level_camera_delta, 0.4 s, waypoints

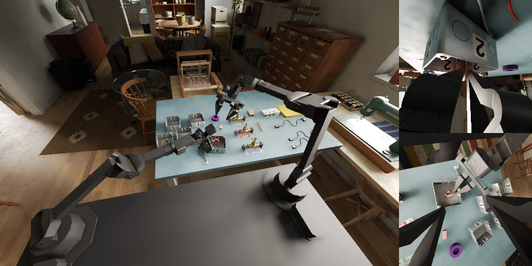R 120 490 590, -42 87 -27, -89 -46 -8, 66. L 83 658 559, 65 59 48, -47 -19 86, 4. Camera 727, 0 73 69, 100 0 0

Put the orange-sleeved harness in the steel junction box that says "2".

R500500500500500500500 L498500503500500500512
